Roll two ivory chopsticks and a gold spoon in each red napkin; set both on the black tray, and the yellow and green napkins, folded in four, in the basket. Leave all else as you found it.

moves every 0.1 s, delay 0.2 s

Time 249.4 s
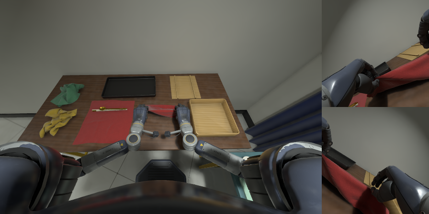C558 R527650340490574567500433574003t516542621i521558624m504560624r487557622l473560609e599619246 L478650340510574567500567426000t515457622i521444624m504445624r487440621l472446609e404619247 E500557

R500497498504500500500t499496503i500500501m500497501r500495500l500495500 L500497498503500500500
Ri500500501 L500498498502500500500
Rt500498502i500498501m500497501r500495500l500495500
Rt500503501i500497501m500496501 L500499499
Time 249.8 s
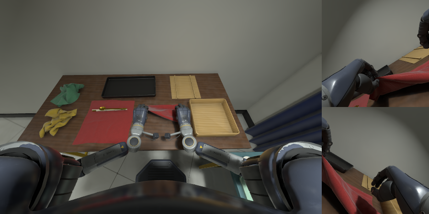C558 R526648339490569572500428569004t515540623i521557625m504558625r487554622l473556609e600617248 L478649339510569571500572430000t515457622i521444624m504445624r487440621l472446609e404619247 E500557

Rt500504500i500496500m500495500
Rt500504500i500494500m500494500
Rt501504499i500497499m500498499
Rt501509497i499494498m500498499
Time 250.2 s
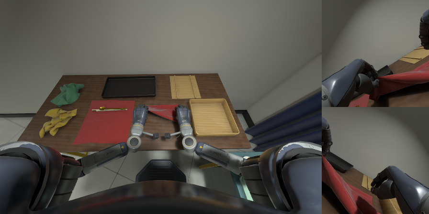C558 R526648339490569572500428569000t515541625i521555626m504554626r487551622l473553609e600617248 L478648339510569572500572431000t515457622i521444624m504445624r487440621l472446609e404619248 E500557

Rt501508498m500498499
Rt501505499i500497499m500499500 L500500499
R500499499499500500500t501504499 L500502497498500500500
R500499499498500500500 L500504495496500500500
